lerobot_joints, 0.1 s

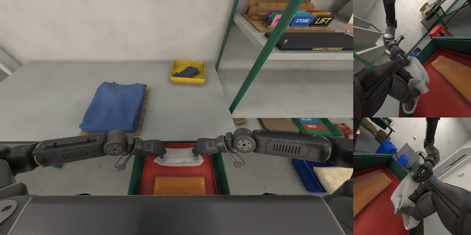R joints 63 68 -103 134 88 -22 -44, 295 -91 162, 6 28 -96, -2 96 28, 8, tips 12 23 104, 18 44 106, 4 43 108, -10 39 102, -24 40 92. L joints 48 64 -87 135 74 -28 -32, 289 67 162, 7 -28 -96, 1 96 -28, 6, tips 12 -24 104, 18 -43 106, 2 -42 107, -11 -39 103, -23 -40 92. Torso joints 662. Base. Head 0 54. Camera 125 0 684, 58 0 -81, 0 -100 0
{"right_j1.pos": 63.4, "right_j2.pos": 68.0, "right_j3.pos": -102.8, "right_j4.pos": 133.6, "right_j5.pos": 87.8, "right_j6.pos": -22.0, "right_j7.pos": -44.2, "right_grip.pos": 10, "right_thumb_x.pos": 12.4, "right_thumb_y.pos": 23.3, "right_thumb_z.pos": 104.4, "right_index_x.pos": 18.3, "right_index_y.pos": 44.5, "right_index_z.pos": 106.2, "right_middle_x.pos": 4.2, "right_middle_y.pos": 43.1, "right_middle_z.pos": 107.6, "right_ring_x.pos": -10.4, "right_ring_y.pos": 38.6, "right_ring_z.pos": 102.4, "right_little_x.pos": -23.6, "right_little_y.pos": 40.3, "right_little_z.pos": 92.0, "left_j1.pos": 48.0, "left_j2.pos": 64.4, "left_j3.pos": -87.0, "left_j4.pos": 135.0, "left_j5.pos": 73.9, "left_j6.pos": -27.9, "left_j7.pos": -32.3, "left_grip.pos": 7, "left_thumb_x.pos": 12.3, "left_thumb_y.pos": -24.1, "left_thumb_z.pos": 103.9, "left_index_x.pos": 18.5, "left_index_y.pos": -42.8, "left_index_z.pos": 105.8, "left_middle_x.pos": 2.1, "left_middle_y.pos": -41.8, "left_middle_z.pos": 107.1, "left_ring_x.pos": -10.7, "left_ring_y.pos": -39.3, "left_ring_z.pos": 103.0, "left_little_x.pos": -23.0, "left_little_y.pos": -39.7, "left_little_z.pos": 91.8, "t1.pos": 662.1, "forward.pos": 0.0, "left.pos": 0.0, "turn_left.pos": 0.0, "pan.pos": -0.1, "tilt.pos": 54.5}

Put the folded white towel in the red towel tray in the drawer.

{"right_j1.pos": 59.4, "right_j2.pos": 65.6, "right_j3.pos": -104.4, "right_j4.pos": 129.2, "right_j5.pos": 87.6, "right_j6.pos": -18.7, "right_j7.pos": -48.5, "right_grip.pos": 0, "right_thumb_x.pos": 16.7, "right_thumb_y.pos": 59.5, "right_thumb_z.pos": 87.8, "right_index_x.pos": 15.3, "right_index_y.pos": 20.4, "right_index_z.pos": 94.5, "right_middle_x.pos": 4.9, "right_middle_y.pos": 28.6, "right_middle_z.pos": 100.0, "right_ring_x.pos": -9.3, "right_ring_y.pos": 34.3, "right_ring_z.pos": 100.2, "right_little_x.pos": -23.5, "right_little_y.pos": 40.2, "right_little_z.pos": 92.0, "left_j1.pos": 44.8, "left_j2.pos": 62.5, "left_j3.pos": -89.2, "left_j4.pos": 130.6, "left_j5.pos": 72.9, "left_j6.pos": -24.7, "left_j7.pos": -36.2, "left_grip.pos": 0, "left_thumb_x.pos": 16.2, "left_thumb_y.pos": -56.5, "left_thumb_z.pos": 88.8, "left_index_x.pos": 15.2, "left_index_y.pos": -21.1, "left_index_z.pos": 94.3, "left_middle_x.pos": 4.9, "left_middle_y.pos": -28.4, "left_middle_z.pos": 99.2, "left_ring_x.pos": -10.4, "left_ring_y.pos": -39.0, "left_ring_z.pos": 102.5, "left_little_x.pos": -23.6, "left_little_y.pos": -40.0, "left_little_z.pos": 91.7, "t1.pos": 662.1, "forward.pos": -0.2, "left.pos": 0.1, "turn_left.pos": 0.0, "pan.pos": 0.0, "tilt.pos": 54.5}
